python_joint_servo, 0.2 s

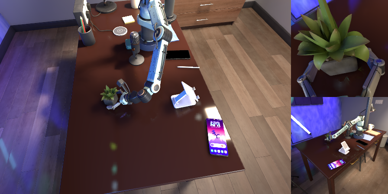R joints -51 93 -40 49 28 64 -89, 476 117 17, 28 -80 -53, -94 -33 0, 80. Camera 703 505 677, -43 -33 -84, -59 81 -2
arm.servo_j([-0.893, 1.615, -0.693, 0.852, 0.483, 1.122, -1.553])
arm.gripper.move(0.080)

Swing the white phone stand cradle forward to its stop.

arm.servo_j([-0.898, 1.613, -0.694, 0.851, 0.483, 1.129, -1.554])
